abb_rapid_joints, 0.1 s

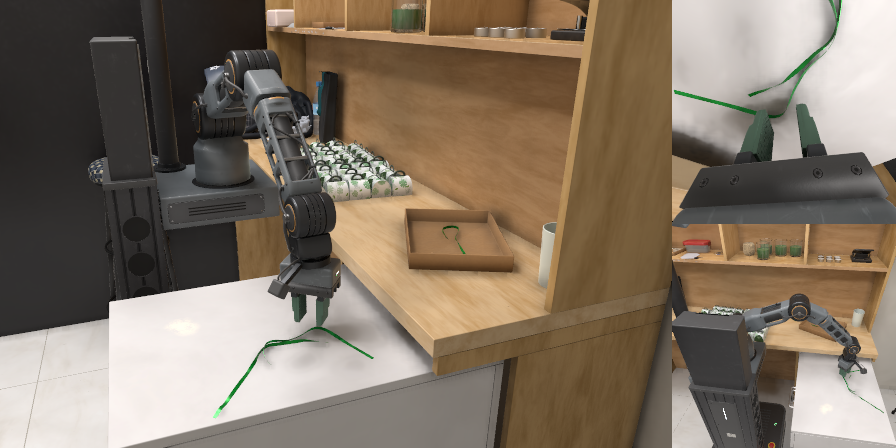R joints 85 61 72 0 47 -136, 111 -558 826, 0 1 -100, -78 62 0, 30. Torso joints 532. Camera -157 -1392 1326, 33 88 -35, 93 -35 0
MoveAbsJ [84.7,60.8,72.2,-0.1,47.3,-136.2], vmax, fine, tool0;
g_MoveTo 30.4;
Set_torso [531.8];

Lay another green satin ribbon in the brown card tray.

MoveAbsJ [84.8,61.1,72.2,-0.2,46.8,-136.2], vmax, fine, tool0;
